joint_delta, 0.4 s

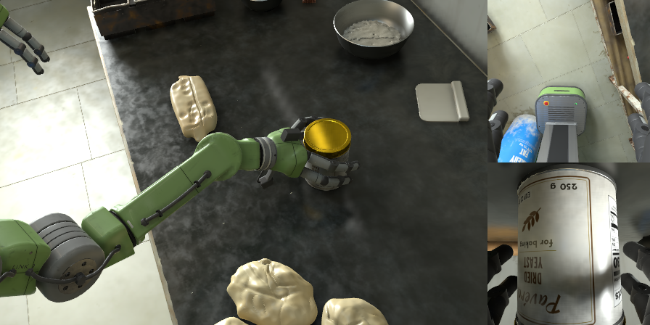R joints 40 21 5 61 129 35 129, 552 -697 70, 43 -80 -43, 88 48 0, 110, tips 18 -63 146, 18 63 147, -18 63 147, -18 -62 147. L joints -24 51 30 25 130 135 -116, 634 -55 228, 0 0 -100, 0 -100 0, 126, tips 18 74 147, 18 -74 147, -18 -74 147, -18 74 147. Torso joints 800. Camera -136 -652 872, 63 12 -77, 9 -99 -9

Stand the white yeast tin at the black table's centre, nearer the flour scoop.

R500504499496500498501488t500505500i500492500m500492500r500508500
